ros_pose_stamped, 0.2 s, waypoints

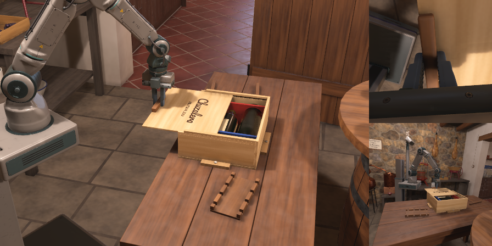R 457 -249 118, -1 0 -100, 44 -90 -1, 18. Base. Camera -619 -1328 913, 65 57 -50, 66 -75 0
pose: {position: {x: 0.4574, y: -0.2492, z: 0.1180}, orientation: {x: -0.975, y: -0.223, z: 0.004, w: 0.003}}
gripper: {position: 0.0176}
base: {forward: 0.0000, left: 0.0000, turn_left: 0.000}

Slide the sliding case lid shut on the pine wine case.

pose: {position: {x: 0.4760, y: -0.2866, z: 0.1189}, orientation: {x: -0.975, y: -0.223, z: 0.003, w: -0.002}}
gripper: {position: 0.0002}
base: {forward: -0.0001, left: 0.0000, turn_left: 0.000}
